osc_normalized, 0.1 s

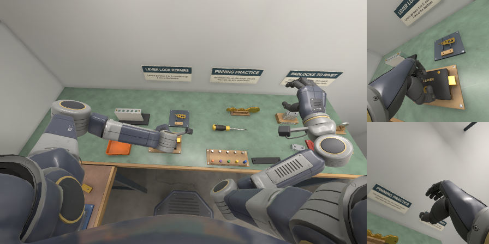R 479 -358 354, 77 -4 -64, 64 -3 77, 50, tips 15 14 124, 21 79 126, 4 79 125, -12 80 122, -28 82 109. L 420 108 60, 1 0 -100, -91 -41 0, 19, tips 17 -23 106, 17 -71 108, 6 -43 74, -10 -40 66, -22 -40 59. Base. Head 3 58. Camera 102 4 739, 53 3 -85, 5 -100 0

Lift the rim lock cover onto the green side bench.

[0.000, 0.000, 0.000, 0.000, 0.000, 0.000, -0.05, 0.000, 0.000, 0.000, 0.000, 0.000, 0.000, 0.000, 0.000, 0.000, 0.000, 0.000, 0.000, 0.000, 0.000, 0.000, -0.026, 0.020, 0.006, 0.001, -0.001, -0.201, 0.61, 0.000, 0.000, 0.000, 0.000, 0.000, 0.000, 0.000, 0.000, 0.000, 0.000, 0.000, 0.000, 0.000, 0.000, 0.000, 0.000, 0.000, 0.000, 0.000, 0.000]
